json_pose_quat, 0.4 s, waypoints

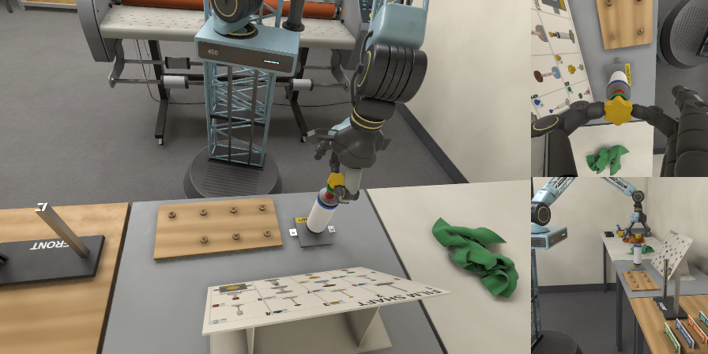R 644 363 233, 0 1 -100, -99 -12 0, 37, tips 0 -34 159, 30 95 176, 0 27 161, -30 107 171. Base. Camera 1073 194 701, -66 0 -75, -13 99 11
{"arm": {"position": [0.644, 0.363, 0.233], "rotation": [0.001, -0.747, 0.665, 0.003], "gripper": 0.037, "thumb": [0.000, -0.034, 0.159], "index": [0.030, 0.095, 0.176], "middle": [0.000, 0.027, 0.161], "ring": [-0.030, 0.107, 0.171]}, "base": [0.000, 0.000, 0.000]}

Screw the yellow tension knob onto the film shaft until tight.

{"arm": {"position": [0.646, 0.364, 0.235], "rotation": [0.000, -0.750, 0.662, 0.002], "gripper": 0.040, "thumb": [0.000, -0.037, 0.158], "middle": [0.000, 0.028, 0.160], "ring": [-0.030, 0.108, 0.171]}}
